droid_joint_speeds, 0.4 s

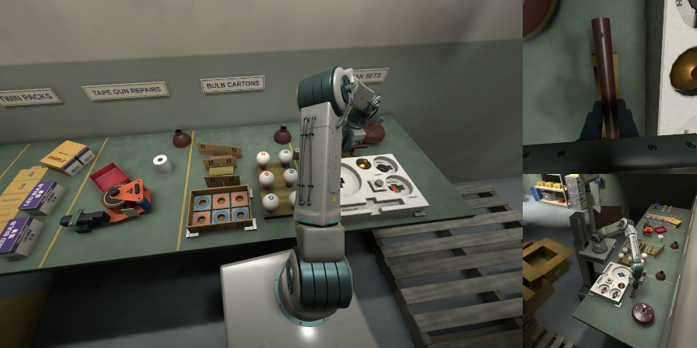R joints 11 51 -42 84 37 60 33, 531 -355 60, 0 1 -100, -100 10 0, 18. Torso joints 514. Base. Camera -2 133 668, 60 -13 -79, -22 -98 0

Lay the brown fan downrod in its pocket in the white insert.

[-0.13, -0.43, -0.21, 0.49, -0.14, -0.03, -0.20, 0.89, 0.000, 0.000, 0.000, 0.000]
